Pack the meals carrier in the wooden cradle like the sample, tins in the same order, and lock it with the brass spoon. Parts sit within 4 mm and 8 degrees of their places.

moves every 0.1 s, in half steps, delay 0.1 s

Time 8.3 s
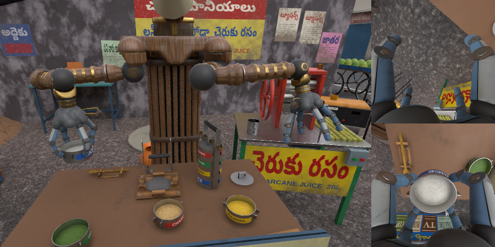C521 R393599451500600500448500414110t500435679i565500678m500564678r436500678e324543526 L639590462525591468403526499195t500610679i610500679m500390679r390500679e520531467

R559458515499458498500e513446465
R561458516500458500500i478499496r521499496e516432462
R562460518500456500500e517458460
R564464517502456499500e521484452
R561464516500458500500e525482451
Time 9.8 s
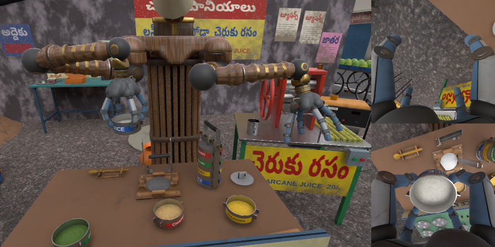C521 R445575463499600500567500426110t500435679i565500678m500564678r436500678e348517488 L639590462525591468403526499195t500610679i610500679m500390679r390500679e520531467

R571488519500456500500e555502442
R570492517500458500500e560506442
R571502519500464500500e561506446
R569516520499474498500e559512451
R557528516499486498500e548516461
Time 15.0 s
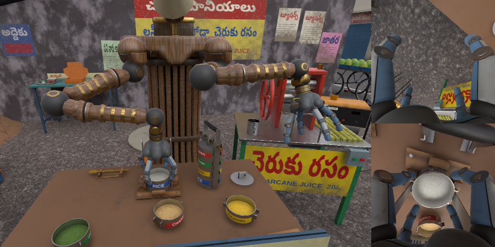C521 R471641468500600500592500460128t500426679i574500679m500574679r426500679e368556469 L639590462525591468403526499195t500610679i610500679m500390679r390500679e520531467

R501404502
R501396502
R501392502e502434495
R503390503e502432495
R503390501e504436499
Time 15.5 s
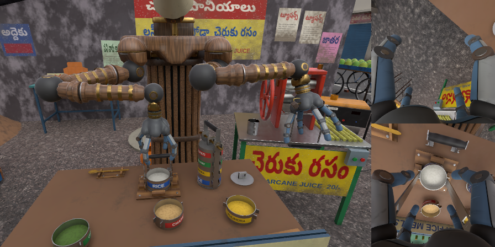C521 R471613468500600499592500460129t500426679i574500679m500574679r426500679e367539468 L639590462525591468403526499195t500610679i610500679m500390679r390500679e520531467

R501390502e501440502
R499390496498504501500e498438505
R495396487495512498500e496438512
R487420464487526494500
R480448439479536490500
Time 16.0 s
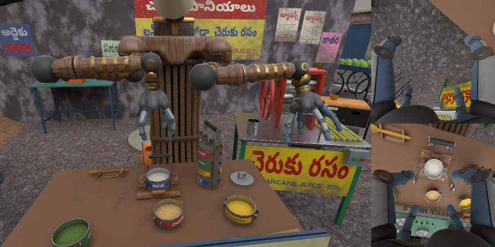C521 R469585464502600494587495451129t500426679i574500679m500574679r426500679e365522472 L640590462525591468403526499195t500610679i610500679m500390679r390500679e520531467

R471480421479542490500
R468506412481544490500
R468528407483546489500e473522518
R469542409485546488500e478530515
R471552415487546488500
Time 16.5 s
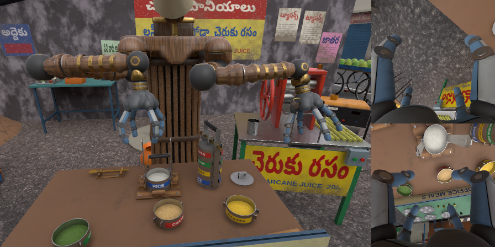C521 R461588439505597476558478422129t500426679i574500679m500574679r426500679e356525478 L639590462525591468403526499195t500610679i610500679m500390679r390500679e520531467

R473562420486546486500
R475572426486544486500
R478580434488544483500e488570509 Le500504500
R482586449488540483500
R487586464488534485500
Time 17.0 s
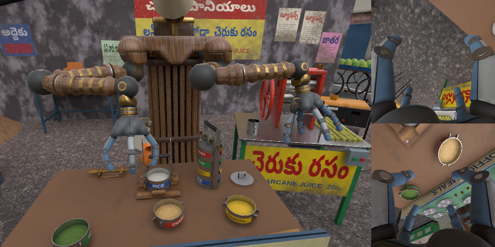C521 R454609419506593464518464408129t500426679i574500679m500574679r426500679e352543481 L639590462525591468403526499195t500610679i610500679m500390679r390500679e520531467

R495570481490522491500
R500550494e499538504
R503526501e504512499
R501508502
R501500504500500500500
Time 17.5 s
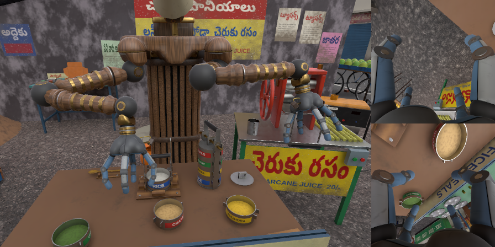C521 R452620416506591460507459409129t500426679i574500679m500574679r426500679e352552482 L639590462525591468403526499195t500610679i610500679m500390679r390500679e520531467

hold
hold
R503494501 L501496502
R503486501e503492497 L501488504e496492499
R501478504e504482499 L503478503e498482501
R501470504e502472499 L503472503e498474501
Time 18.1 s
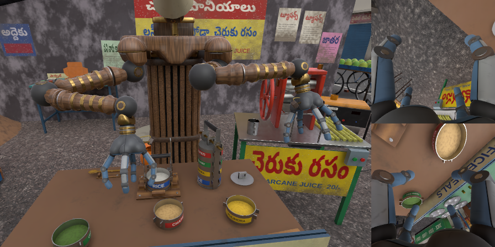C521 R452618415506591460507460409129t500426679i574500679m500574679r426500679e351550482 L639588462525591468403526499195t500610679i610500679m500390679r390500679e520528467

R501464504e503466497 L501466504e497470499
R501456502e503462497 L501458502e498464501
R503450501e503460497 L501452502e498462501
R503450501e503458497 L503452503e498460501
R501458502e503462497 L503460503e497464499
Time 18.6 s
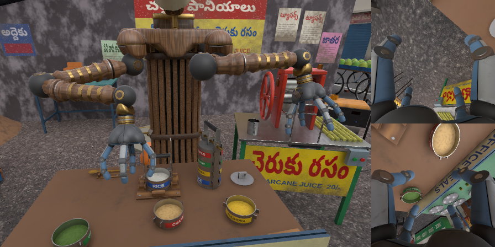C521 R453607416506591460507460409129t500426679i574500679m500574679r426500679e351539482 L639577462525591468403526499195t500610679i610500679m500390679r390500679e520517468

R501460504e503464497 L503462503e499466498
R501458504e503464497 L501460504500500500500e497462499
R503456501e503462497 L501460504e498462501
R501460502e503464497 L501462504e497468499
R501462502e503464497 L503464501e497466499
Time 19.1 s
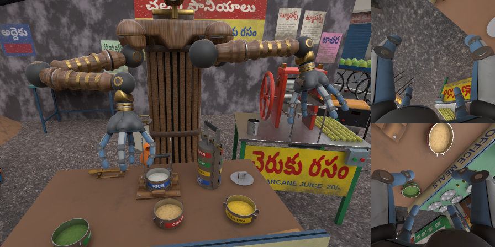C521 R452596416506591460507460409129t500426679i574500679m500574679r426500679e351528482 L639566462525591468403526499195t500610679i610500679m500390679r390500679e520506468

R501460504e503464497 L503460501e499466498
R503458503e503462497 L501460504e498464501
R503464503e503466497 L501466504e498468501
R501464502e503468497 L501466504e497468499
R501462502e504466499 L503462503e500466500
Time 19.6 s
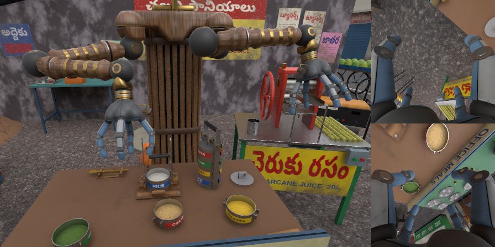C521 R452586416506591460507460409129t500426679i574500679m500574679r426500679e351517482 L639556462525591468403526499195t500610679i610500679m500390679r390500679e520496468

R501458502e503462497 L503458503e499462498
R503458503e503462497 L501460504e498464501
R503460503e503464497 L501462504e498468501
R501462504e503466497 L503464503e499470498
R501462502e503464497 L503464503e499468498
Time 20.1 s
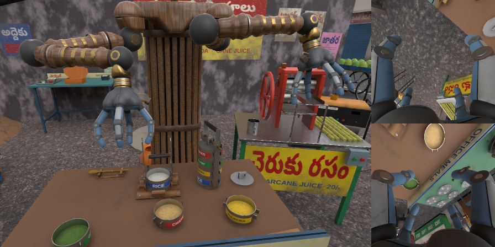C521 R452575416506591460507460409129t500426679i574500679m500574679r426500679e351507482 L639545462525591468403526499195t500610679i610500679m500390679r390500679e520485467

R503460501e503462497 L501462504e498462501
R503460503e503464497 L501462504e498464501
R501460504e503466497 L501462504e497466499
R501460504e503464497 L503460503e499466498
R501458504e503460497 L503458501e497464499
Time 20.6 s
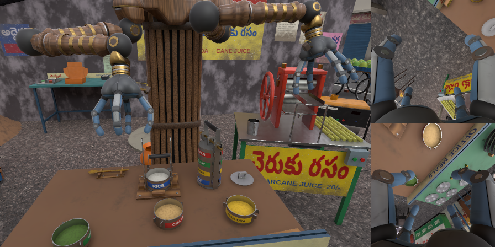C521 R452564416506591460507460409129t500426679i574500679m500574679r426500679e351496482 L639534462525591468403526499195t500610679i610500679m500390679r390500679e520474467

R503456503e503460497 L503460503e498462501
R503460501e503464497 L501464504e498466501
R501462502e503466497 L501464504e497468499
R501460504e503464497 L503460503e499466498
R501460504e503462497 L503460503e500464500
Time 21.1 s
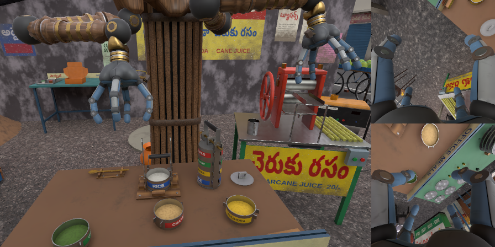C521 R452553415506591460507460409129t500426679i574500679m500574679r426500679e351485482 L639523462525591468403526499195t500610679i610500679m500390679r390500679e520464467

R503464503e505468496 L501466504e498468501
R503470503e505472496 L501474504e497472499
R503480503e503476497 L503482503e499480498
R501488504 L503490503e500488500
Le500500500
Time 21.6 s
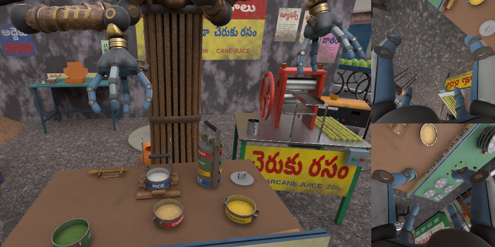C521 R452546416506591460507460409129t500426679i574500679m500574679r426500679e351478482 L639516462525591468403526499195t500610679i610500679m500390679r390500679e520456467

hold
hold
hold
hold
B500493500
B500480500
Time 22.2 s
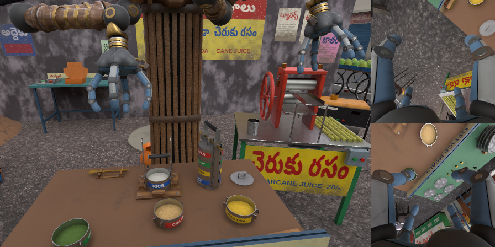C521 R452546416506591460507460409129t500426679i574500679m500574679r426500679e350478482 L639516462525591468403526499195t500610679i610500679m500390679r390500679e519456467

R496500501 B500467500
B500461500
B500463499
B500472499
L510502505 B500487499
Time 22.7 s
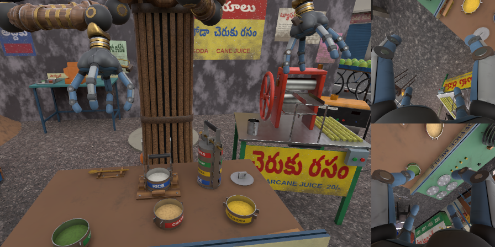C521 R432546413506591460506460409129t500426679i574500679m500574679r426500679e332478480 L619515459525591468404526499195t500610679i610500679m500390679r390500679e501456465

hold
hold
hold
R494498502
hold
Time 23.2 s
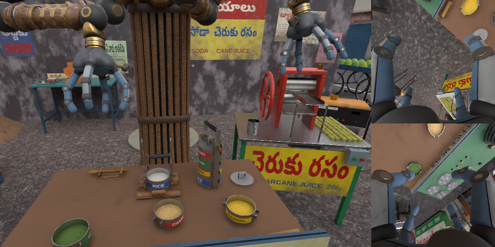C521 R436545414505591460507460409129t500426679i574500679m500574679r426500679e333478480 L623517460524592468403525499195t500610679i610500679m500390679r390500679e502456465

hold
hold
hold
hold
R510496505 L499522496t500498500i498500500m500502500r502500500
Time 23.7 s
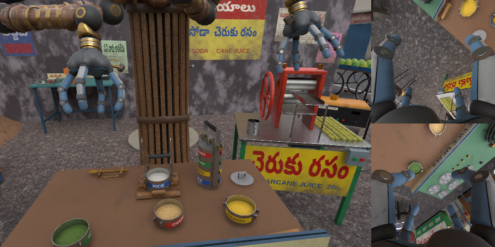C521 R431546413506591460506460409129t500426679i574500679m500574679r426500679e332478480 L618515459525591468404526500195t500610679i610500679m500390679r390500679e500456465

L479542489501500502500t500493500i493500500m500507500r507500500
L460562478503500503500t500488500i488500500m500512500r512500500
L447580470506500504500t500489500i489500500m500512500r511500500e452544513
R496500501 L441592466504500505500t500492500i489500500m500511500r511500500e449548518
L443594467502502506500t500495500i489500500m500511500r511500500e456550518
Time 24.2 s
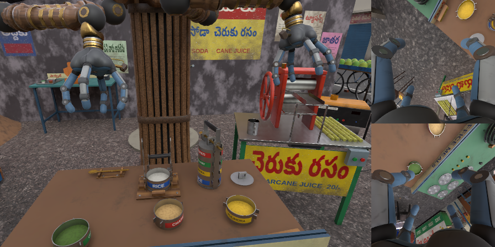C521 R432546413506591460507460409129t500426679i574500679m500574679r426500679e332477481 L610532453522593471403523500174t500597679i597500679m500404679r403500679e489467469

L448598468500502506500t500495500i489500500m500511500r511500500e462546518
L450600469501500508500t500494500i489500500m500511500r511500500e466550519
L450596469503500508500t500493500i489500500m500511500r511500500e466542519
L448598468504502505500t500492500i489500500m500511500r511500500e469540520
L446598469502502506500t500492500i495500500m500505500r504500500
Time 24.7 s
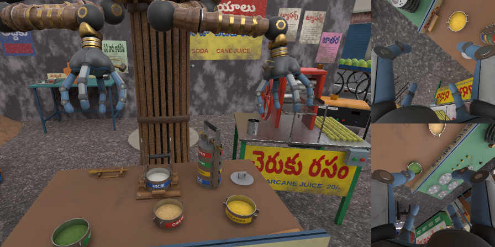C521 R433546413506591460507460409129t500426679i574500679m500574679r426500679e332478480 L594560443517595473402518501147t500587679i580500679m500420679r420500679e479480474

L446596469503500508500t500491500i496500500m500504500r504500500
L450598469505500507500t500491500
L451600471504502505500t500497500i489500499m500511499r511500499e492538514
L453602470502502506500t500502500i499500500m500501500r501500500
L453600470503500508500t500498500
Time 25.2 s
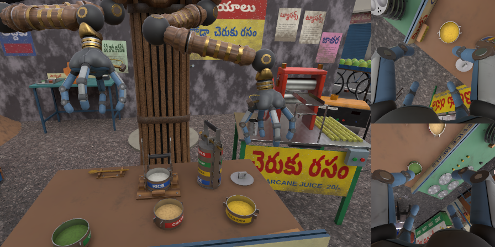C521 R432546413506591460507460409129t500426679i574500679m500574679r426500679e332478480 L579588434511597477401512502127t500576679i571500679m500430679r429500679e476491479

L454600472510500509500
L456602471518500508500
L460604472522500509500e545540490
L461604474523502511500e557542488
L468602477516502509500e557552494
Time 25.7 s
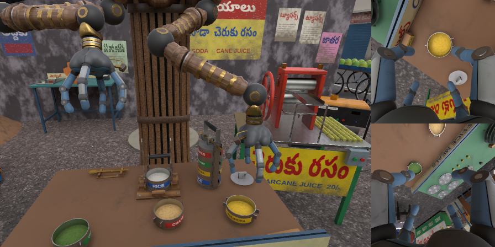C521 R432546413506591460507460409129t500426679i574500679m500574679r426500679e332478480 L566618426504600493400504503128t500574679i574500679m500426679r426500679e484503478

L475598484509500507500e552554502
L482578492e540546505
L491552499e525532506
L498524501498500501500
L501504502
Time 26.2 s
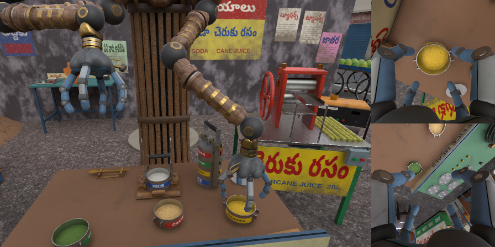C521 R432546413506591460507460409129t500426679i574500679m500574679r426500679e332478481 L560639423499600500400499503128t500574679i574500679m500426679r426500679e492513479

hold
hold
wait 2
L501498502
hold
hold
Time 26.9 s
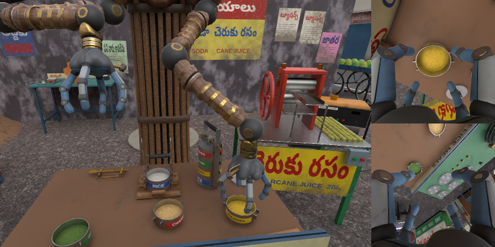C521 R432546413506591460507460409129t500426679i574500679m500574679r426500679e332478480 L560639422499600500400499503128t500574679i574500679m500426679r426500679e492513479

L501498502
hold
hold
Le503516508
Le499536520
Le498550530
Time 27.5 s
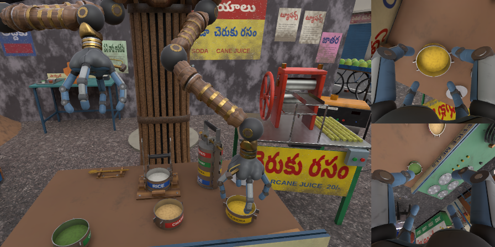C521 R432546413506591460507460409129t500426679i574500679m500574679r426500679e332478480 L560639422500600500400500503128t500574679i574500679m500426679r426500679e491516481

Le502554533
L501500504e504554535
Le508554533
Le512552534
Le517550534
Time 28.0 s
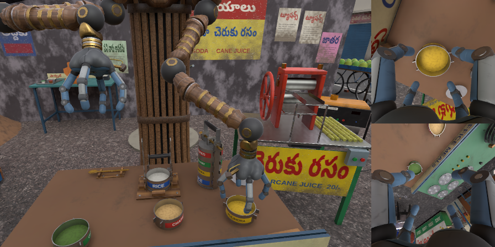C521 R432546413506591460507460409129t500426679i574500679m500574679r426500679e332478480 L560639422500600500400500503128t500574679i574500679m500426679r426500679e491531491

Le519548534
Le522546532
Le526544531
Le528540530
Le532538529
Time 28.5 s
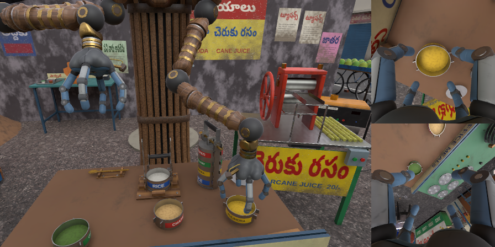C521 R432546413506591460507460409129t500426679i574500679m500574679r426500679e332478480 L560639422500600500400500503128t500574679i574500679m500426679r426500679e496544501

Le534536528
Le535534526
L503498501e536532523
Le536528523
Le537524520
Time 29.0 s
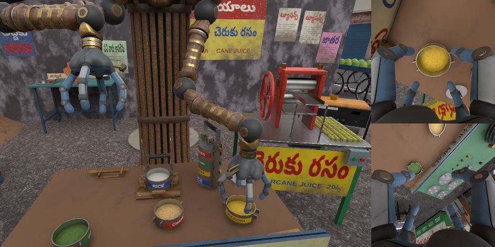C521 R432546413506591460507460409129t500426679i574500679m500574679r426500679e332478480 L560639422500600500400500503128t500574679i574500679m500426679r426500679e505554510

Le537522520
Le538520518
Le538518516
Le537514514
Le536512512
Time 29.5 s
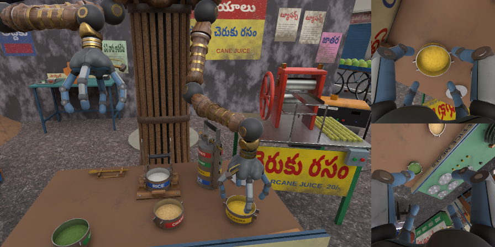C521 R432546413506591460507460409129t500426679i574500679m500574679r426500679e332478481 L560639422500600500400500503128t500574679i574500679m500426679r426500679e515560516

Le536510510
Le533510509
Le532508507
Le532506507
Le532504505
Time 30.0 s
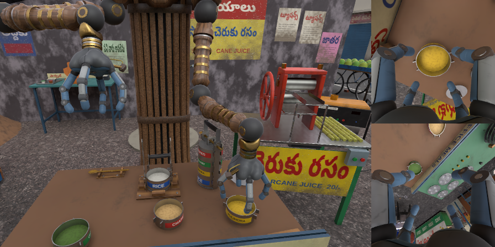C521 R432546413506591460507460409129t500426679i574500679m500574679r426500679e332478481 L560639422500600500400500503128t500574679i574500679m500426679r426500679e524564521

Le531502504
Le529502504
Le529502502
Le529502502
L501500504
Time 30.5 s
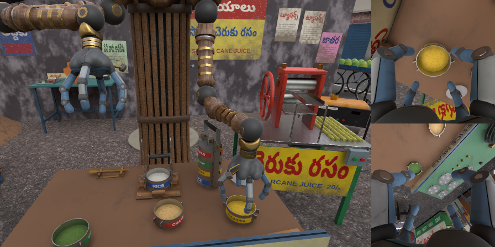C521 R432546413506591460507460409129t500426679i574500679m500574679r426500679e332478481 L560639422500600500400500503128t500574679i574500679m500426679r426500679e532565523

Le511496496
hold
hold
hold
hold
L500496500
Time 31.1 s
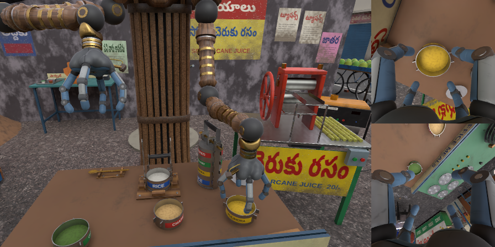C521 R432546413506591460507460409129t500426679i574500679m500574679r426500679e332478481 L560639423499600500400499503128t500574679i574500679m500426679r426500679e533565524

L501494496
L499492492497500499500e509496490
L498490490496500499500e512496491
L500486487e513494489
L498482482496500501500e515492484
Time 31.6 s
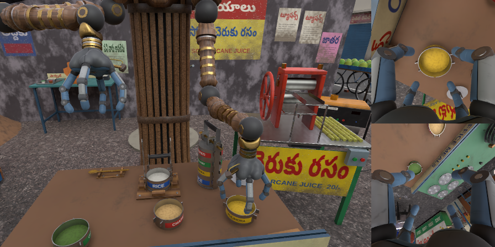C521 R432546413506591460507460409129t500426679i574500679m500574679r426500679e332478481 L559637419500600498400500503128t500574679i574500679m500426679r426500679e535565523

L498484482496500501500e516492486
L497482480494502500500e519492487
L499480479e521492488
L498480482494500502500e525490487
L498482482494500502500e528490488
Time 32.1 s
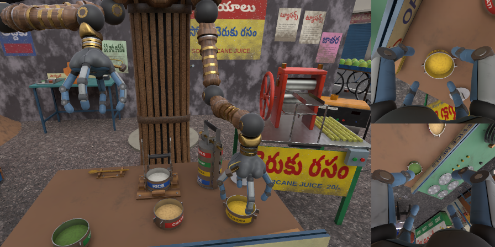C521 R432546413506591460507460409129t500426679i574500679m500574679r426500679e332478481 L558632413499600494400500504128t500574679i574500679m500426679r426500679e540563521

L498484484e529490487
L500486487496502499500e530490489
L498488490e531490493
L500492494e533490492
L502496499e534490494
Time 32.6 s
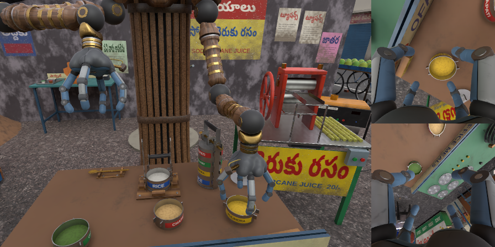C521 R432546413506591460507460409129t500426679i574500679m500574679r426500679e332478481 L557629409500600491400501505128t500574679i574500679m500426679r426500679e548562520

Le535490496
L503502508e535490498
L503506514503500501500e534492500
L504508516e533492498
L504512518503500501500e532492501
